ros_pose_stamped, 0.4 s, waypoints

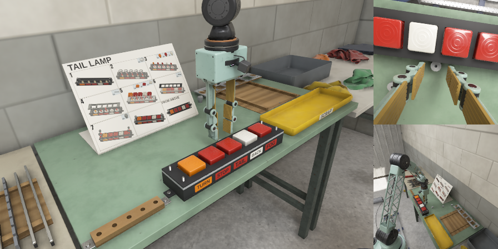R 654 -69 67, 0 1 -100, 66 75 0, 49. Base. Camera 606 619 444, 19 -86 -46, -98 -19 -5
pose: {position: {x: 0.6537, y: -0.0693, z: 0.0668}, orientation: {x: -0.352, y: -0.936, z: -0.002, w: 0.002}}
gripper: {position: 0.0494}
base: {forward: 0.0000, left: 0.0000, turn_left: 0.000}

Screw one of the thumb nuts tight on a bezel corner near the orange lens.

pose: {position: {x: 0.6528, y: -0.0689, z: 0.0648}, orientation: {x: -0.353, y: -0.936, z: -0.002, w: -0.001}}
base: {forward: 0.0001, left: 0.0001, turn_left: 0.000}
